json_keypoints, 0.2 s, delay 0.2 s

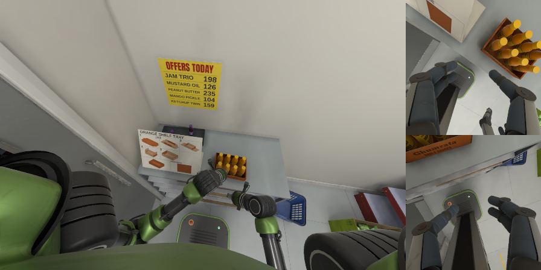R 263 -158 162, 15 -15 -98, -25 -96 11, 53, tips 0 -36 145, 12 34 147, -12 34 147. L 351 -5 221, 30 14 -94, 50 -86 3, 57, tips 0 38 145, 12 -37 147, -12 -37 147. Base. Camera 102 11 948, 57 9 -81, 16 -99 0
{"right": {"points": [244.8, -140.1, 278.8, 271.9, -123.1, 157.5, 253.9, -193.6, 165.7], "thumb": [0.0, -35.9, 145.5], "index": [11.5, 34.4, 146.8], "middle": [-11.5, 34.4, 146.5]}, "left": {"points": [315.8, -21.2, 334.5, 370.7, -37.9, 222.3, 332.1, 28.8, 220.0], "thumb": [0.0, 37.7, 145.3], "index": [11.5, -36.5, 146.8], "middle": [-11.5, -36.6, 146.5]}, "base": [0.0, 0.0, 0.000]}

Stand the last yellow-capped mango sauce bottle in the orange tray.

{"done": true}
